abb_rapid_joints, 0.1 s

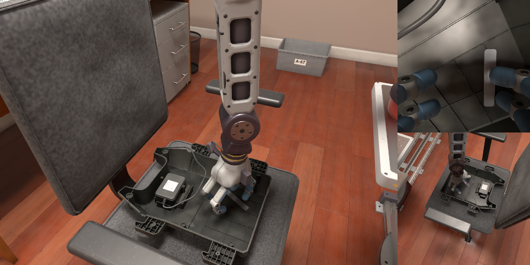R joints -25 60 125 -3 -7 146, 682 170 494, 3 2 -100, -47 -88 -3, 50, tips 18 -33 133, 18 33 133, -18 45 147, -18 -33 134. Torso joints 267. Base. Camera 552 634 1085, 33 -72 -61, -91 -41 -1
MoveAbsJ [-24.7,60.2,125.0,-3.1,-7.2,146.0], vmax, fine, tool0;
g_MoveTo 50.0;
Set_thumb [18.5,-32.9,133.1];
Set_index [18.4,33.1,133.5];
Set_middle [-18.4,44.6,146.5];
Set_ring [-18.4,-33.1,133.6];
Set_torso [266.5];
Set_base [0.0,0.0,0.0];

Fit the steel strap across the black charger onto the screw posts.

MoveAbsJ [-24.4,59.9,125.6,-5.4,-6.9,146.2], vmax, fine, tool0;
g_MoveTo 35.9;
Set_thumb [18.5,-28.0,130.2];
Set_index [18.4,22.6,130.8];
Set_middle [-18.4,45.2,146.5];
Set_ring [-18.4,-23.1,130.9];
